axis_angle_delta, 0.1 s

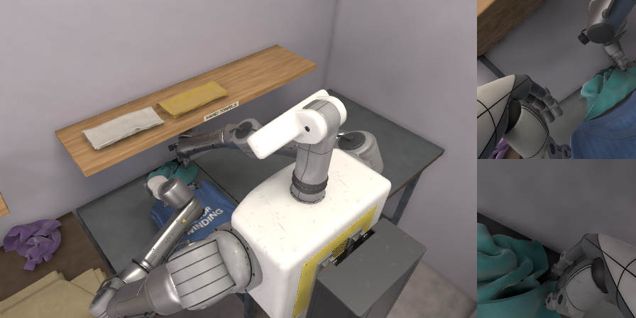R 835 -157 27, -16 3 -99, 97 -18 -17, 16, tips 16 35 134, 25 67 136, 7 67 135, -11 66 131. L 614 67 158, 26 0 -97, -97 0 -26, 43, tips 14 -21 134, 25 -81 135, 6 -80 135, -11 -81 132. Base. Camera -235 415 1139, 57 -47 -67, -64 -77 0

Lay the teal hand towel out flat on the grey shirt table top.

right position: -0.3 0.1 0.2; rotation: -0.28 -0.95 0.12 0.5; gripper: 0.0; thumb: 0.2 2.1 -0.7; index: -0.1 -1.1 -0.4; middle: 0.0 -0.6 -0.2; ring: 0.0 -0.4 0.0
left position: 0.0 0.0 0.0; gripper: 4.4; thumb: 0.0 0.0 0.0; index: 0.0 0.0 0.0; middle: 0.0 0.0 0.0; ring: 0.0 0.0 0.0
base: 0.0 0.0 0.0
